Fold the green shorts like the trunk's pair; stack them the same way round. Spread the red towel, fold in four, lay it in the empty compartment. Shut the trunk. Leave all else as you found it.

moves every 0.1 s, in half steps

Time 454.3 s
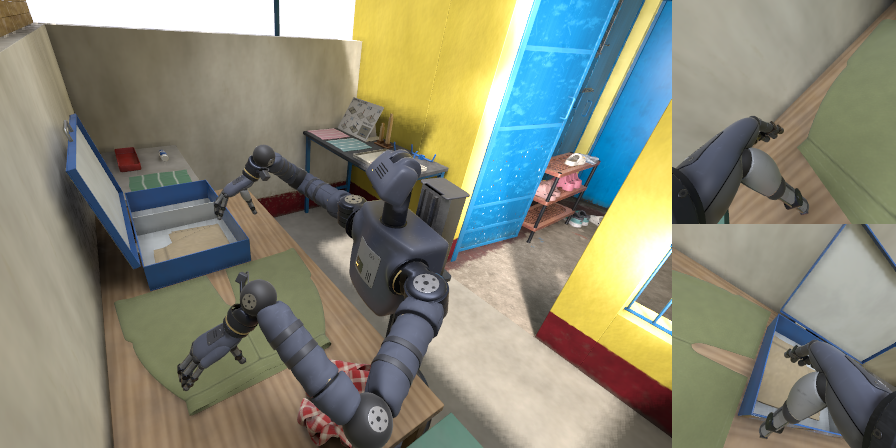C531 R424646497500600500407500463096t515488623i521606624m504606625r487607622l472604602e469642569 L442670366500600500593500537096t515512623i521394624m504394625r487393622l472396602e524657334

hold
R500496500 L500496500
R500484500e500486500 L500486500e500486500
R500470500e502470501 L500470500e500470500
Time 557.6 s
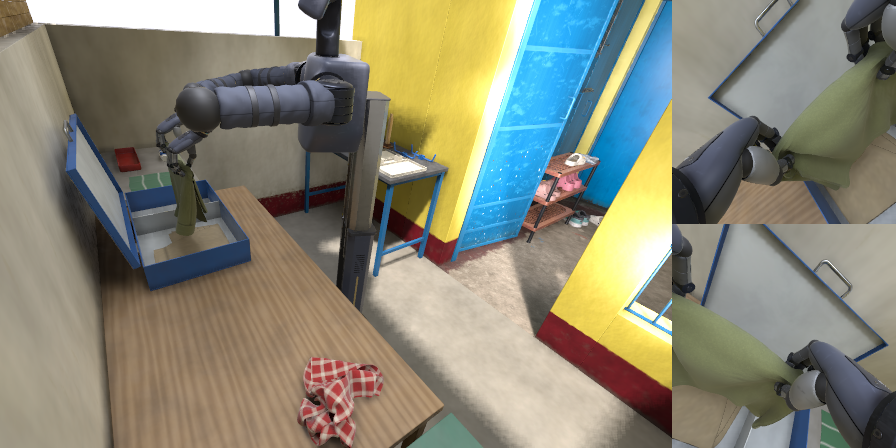C531 R358610541500600500414500449002t517542622i522560626m503559625r487553622l473555609e409559629 L384610500500600499592500539002t520455621i520437626m504440625r487444621l472442609e428545434

hold
hold
hold
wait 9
R492502492497500503500 L494504492497500503500
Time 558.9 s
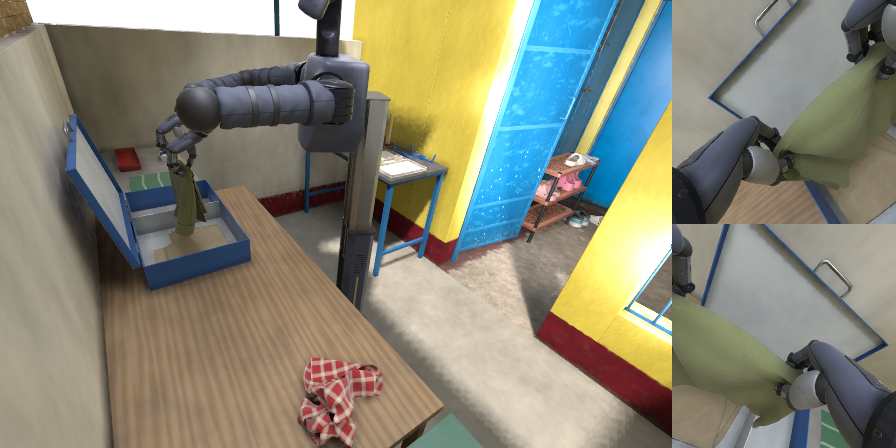C531 R358610541500600500414500449002t517542622i522560626m503559625r487553622l473555609e409559629 L384610500500600499592500539002t520455621i520437626m504440625r487444621l472442609e428545434

R483508485497500505500 L483508485497500505500
R478512482497500505500 L478510480497500505500i500520493
R475512479496500507500 L475512477496500507500
R473514476496500507500 L474514474496500507500r500501500l500501500
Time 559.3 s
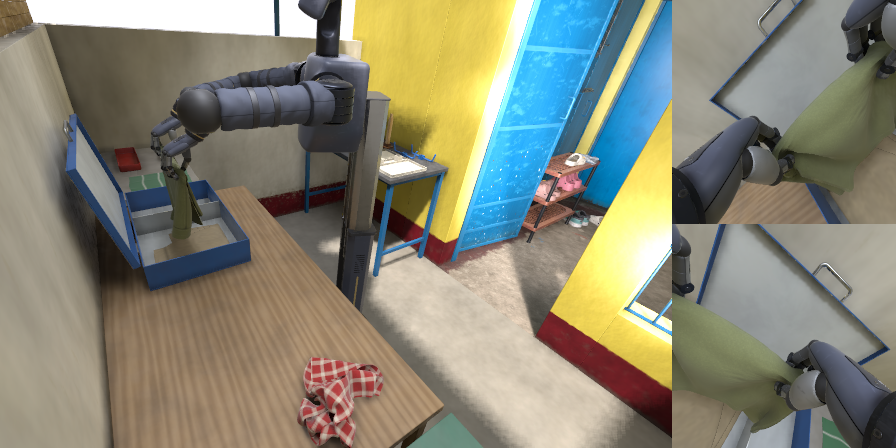C531 R353612537496600497414495449002t517542622i522560626m503559625r487553622l473555609e407562625 L380612496496600496592505539002t521455621i522437626m504439625r487444621l472442609e429546433

R473516476496500507500 L473516476496500507500
R473518476496500507500 L471518476496500507500
R471518478494500507500 L471520476496500507500
R471520478494500507500 L471520476496500507500e500502500
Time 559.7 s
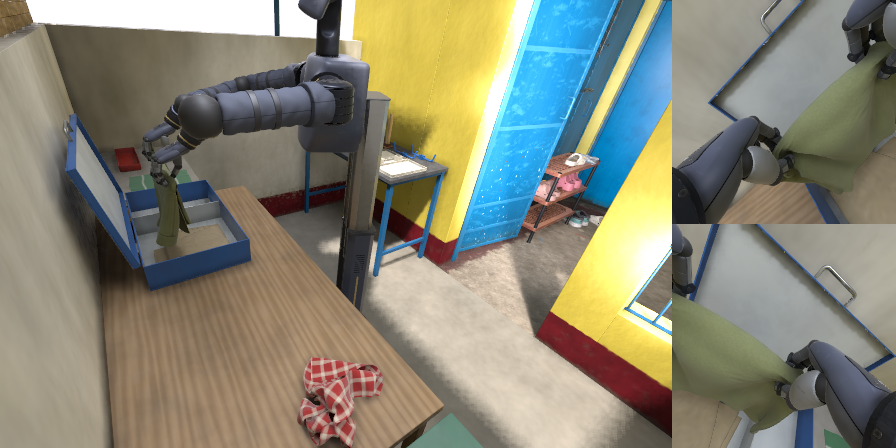C531 R346617532491599494415489449002t517542622i522560626m503559625r487553622l473555609e406565620 L373617491491599493592511538002t521455621i522437626m504439625r487445621l472443609e430549431

R471520476496500507500e492514475 L473520476496500507500e502504501
R473520478496500507500m501491496e494510476 L473518476494500507500m500509496e502510499
R474520481496500509500 L476520479494500507500e502514499
R477522484496500507500 L478522482496500507500e499510502
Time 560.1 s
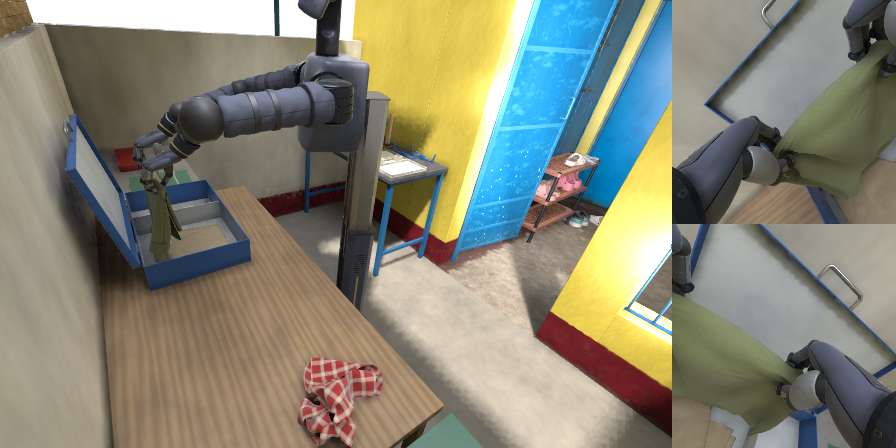C531 R340621526486599491415483449002t517543622i522560626m503559625r487553622l473555609e404568615 L367621486486598490591517538002t521455621i522437626m504440625r487445621l472443609e430550431

R479520486496502507500 L481522485496500507500
R483522487494502509500 L483522487496500509500
R486524490494500509500 L484524490496500509500
R487526493496500507500 L488528491496500509500
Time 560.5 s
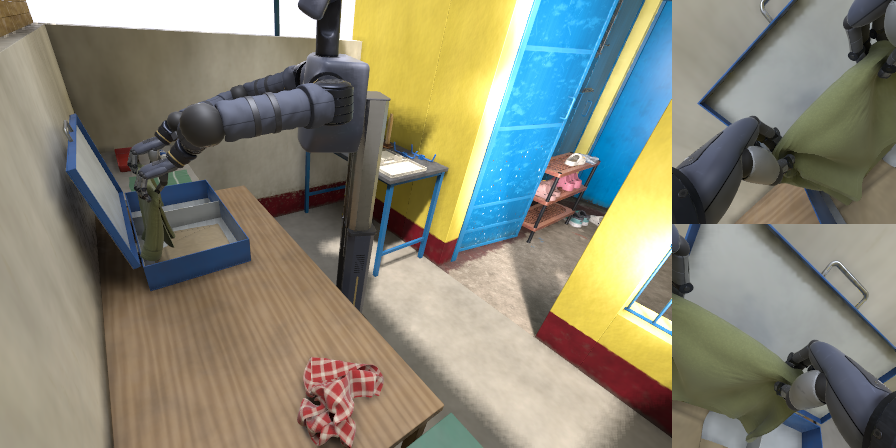C531 R336627523481597487416477451002t517543622i522560626m503559625r487553622l473555609e405573612 L362627483480597487590523537002t521455621i522437626m504440625r487445621l472443609e430554432

R489528493496500509500 L490528491494500509500
R489528493494500509500 L489528493494500507500
R489528493494500507500 L489526493496500507500
R487522493496500509500 L489522493496500509500
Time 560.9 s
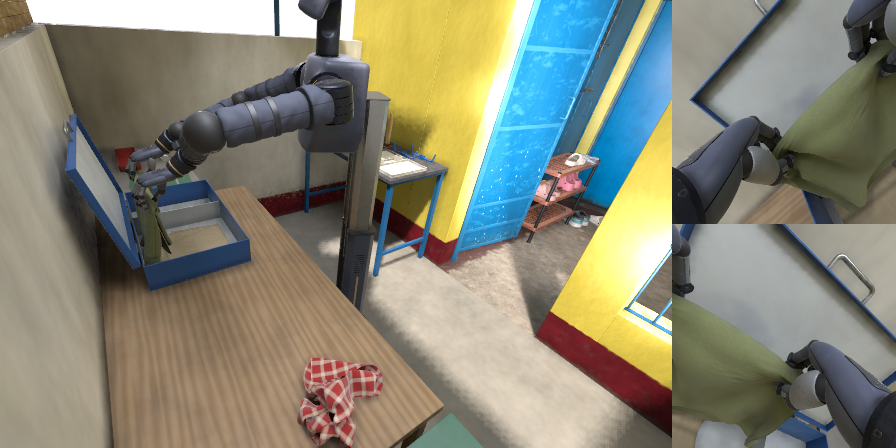C531 R333633522475596484418470451002t517543622i522560626m503559625r487553622l473555609e406578609 L359633481475595483588530536001t521455621i522437626m504440625r487445621l472443609e429558434

R488516491496500509500 L488516491494500509500
R484510490496500507500 L485510488496500507500
R481506487495500505500 L481508487497500505500e496500507
R479506484497500505500 L479506484497500505500
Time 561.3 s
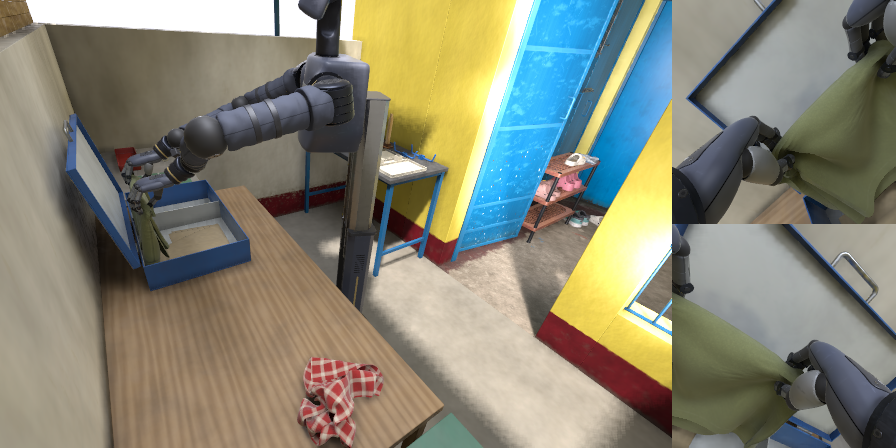C531 R329636519470594480420465452002t517543622i522561626m503559625r487553622l473555609e407582605 L356636478470593480587535535001t521455621i522437626m504440625r487445621l472443609e429561436

R477506486497500505500 L477504484497500505500
R477504484497500505500 L477504484497500505500
R477502486497500505500 L477504486497500505500
R480500489497502505500 L483502487497500505500
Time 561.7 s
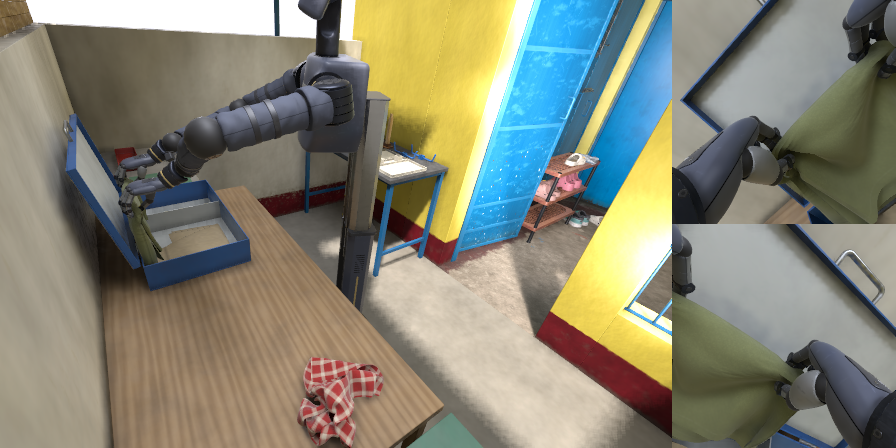C531 R324637516467592478421461453002t517543622i522561626m503559625r487553622l473555609e406584600 L350637475467592477585539534001t521455621i522437626m504440625r487445621l472443609e429562437

R486500490497502505500 L488500491497500505500
R495500497499500504500 L493498494
hold
hold
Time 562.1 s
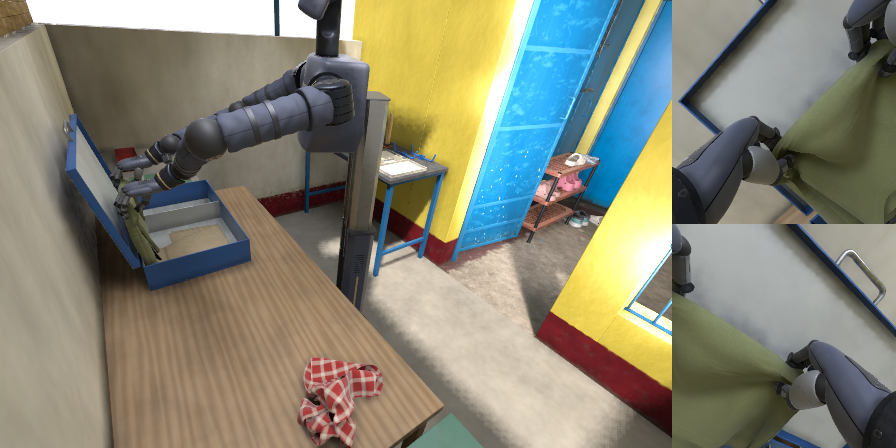C531 R321637514465591477422458454002t517543622i522561626m503559625r487553622l473555609e407585598 L348637473465591476584542534001t521455621i522437626m504440625r487445621l472443609e428563438

hold
hold
hold
R500498500
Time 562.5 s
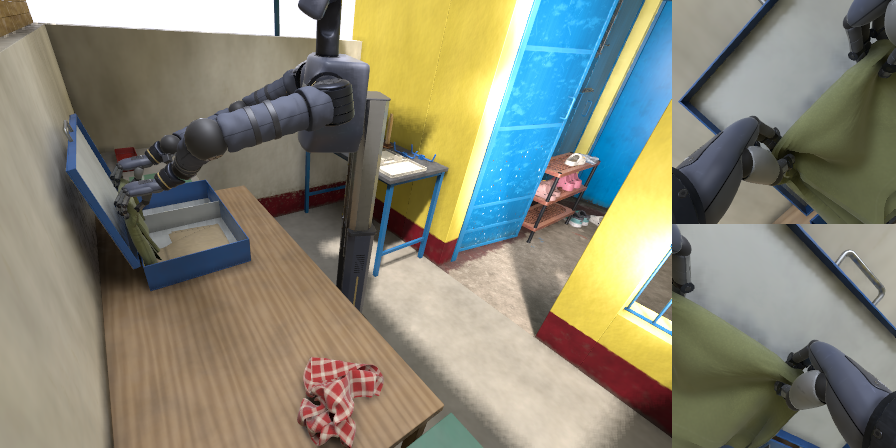C531 R322637514465591477422458454002t517543622i522561626m503559625r487553622l473555609e407585598 L348637473465591476584542534001t521455621i522437626m504440625r487445621l472443609e428563438

hold
L502496501
hold
hold
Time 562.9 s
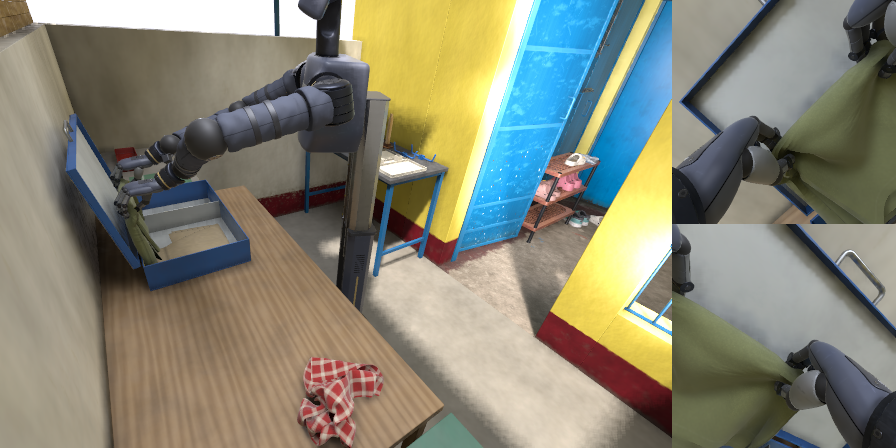C531 R321637514465591477422458454002t517543622i522561626m503559625r487553622l473555609e407585597 L348637473465591476584542534001t521455621i522437626m504440625r487445621l472443609e428562437

hold
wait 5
R502510501 L502512501
R503524503 L504526501
R505534503 L506534502e499516510
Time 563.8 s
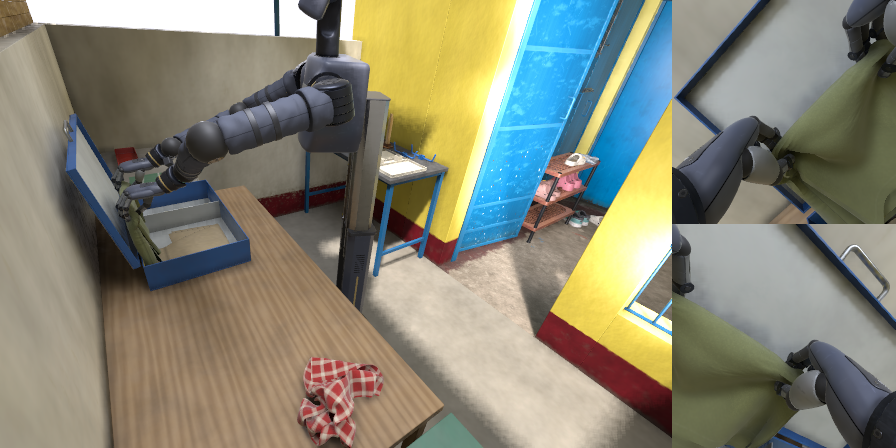C531 R322641515465591477422458454002t517543622i522561626m503559625r487553622l473555609e407586597 L349641474465591476584542534001t521455621i522437626m504440625r487445621l472443609e429564438

R505536503 L506534502e499516512
R507536506 L509534506e501520513
R511534507 L511534507e501522513
R513528507 L513530507
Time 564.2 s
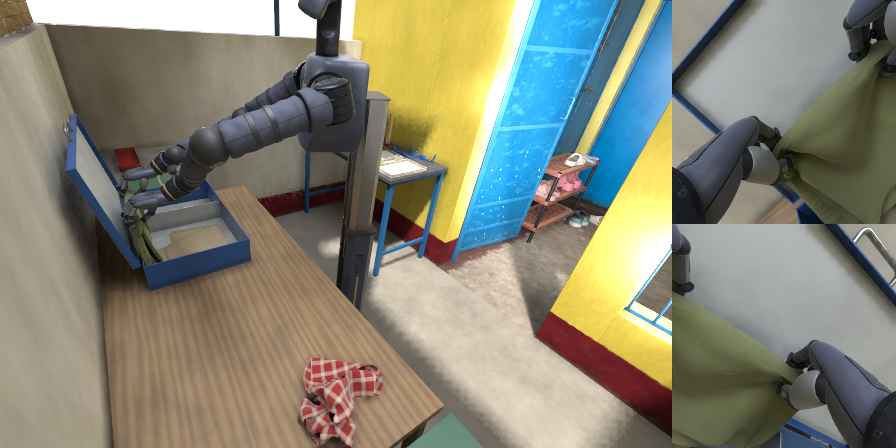C531 R324648516465591477422458454002t517543622i522561626m503559625r487553622l473555609e410591595 L350648475465590476584542534001t521455621i522437626m504440625r487445621l472443609e429568441

R512524509 L513524507
R515516512 L518516511
R521510514 L523510514
R530506520e514510535 L530508518
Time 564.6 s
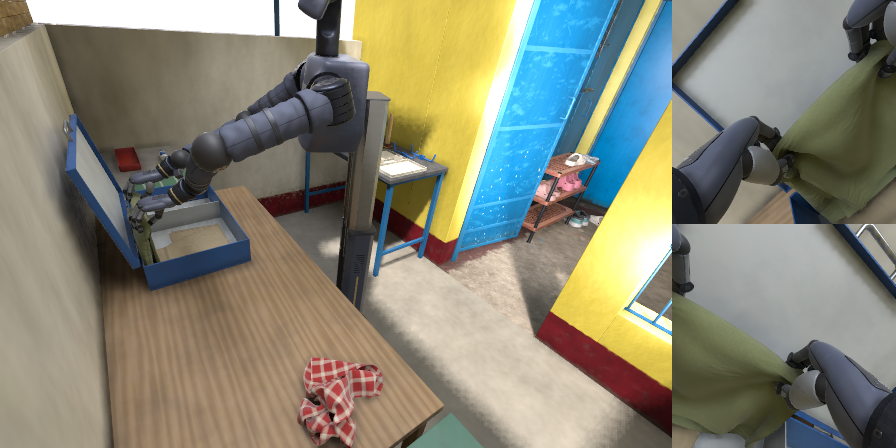C531 R327652518465591477422458454002t517543622i522561626m503559625r487553622l473555609e413594598 L354652477465590476584542534001t521455621i522437626m504440625r487445621l472443609e429572442

R537504524e518510542 L536506522
R540506527e524512543 L540506527
R542506530e526514544 L544504528
R542506528e526514542 L544506528
